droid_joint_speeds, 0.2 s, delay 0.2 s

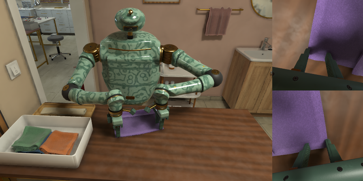R joints 72 16 -72 95 110 -127 10, 468 -40 21, -1 0 -100, 96 28 0, 40. L joints 87 48 -94 123 108 -101 38, 398 182 20, -1 0 -100, -94 -35 1, 40. Torso joints 296. Base. Camera 1153 99 686, -86 -5 -51, -6 100 0

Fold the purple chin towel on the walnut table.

[0.00, 0.00, 0.00, -0.01, -0.01, 0.00, -0.01, 0.64, 0.00, 0.00, 0.00, 0.00, 0.00, 0.00, 0.00, 0.64, 0.000, 0.000, 0.000, 0.00]
